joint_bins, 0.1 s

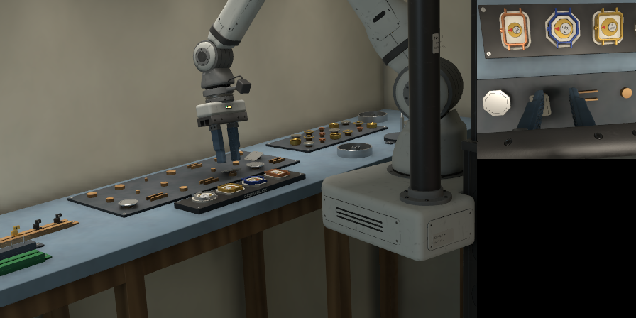R joints -29 28 114 12 49 7, 426 242 49, -23 4 -97, -22 97 10, 33. Torso joints 486. Camera -1034 1130 454, 82 -52 -23, -54 -84 -6

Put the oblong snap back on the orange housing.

132 131 125 129 130 122 86 128
